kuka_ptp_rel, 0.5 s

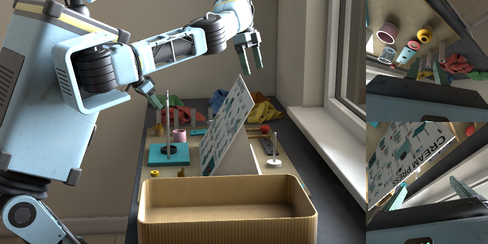R joints 126 7 -87 49 80 -102 98, 659 -127 318, 13 -22 -97, 86 52 0, 110. L joints 114 63 -108 126 -136 61 -107, 504 275 131, 56 -4 -83, 7 100 0, 34. Torso joints 418. Base. Camera -455 -1525 654, 49 82 -28, 85 -52 -3

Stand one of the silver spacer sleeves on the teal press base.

R: PTP_REL {A1 -0.03, A2 0.04, A3 0.00, A4 0.10, A5 0.00, A6 0.00, A7 0.06}
L: PTP_REL {A1 0.99, A2 2.34, A3 -1.70, A4 -5.68, A5 0.52, A6 -4.82, A7 -2.23}
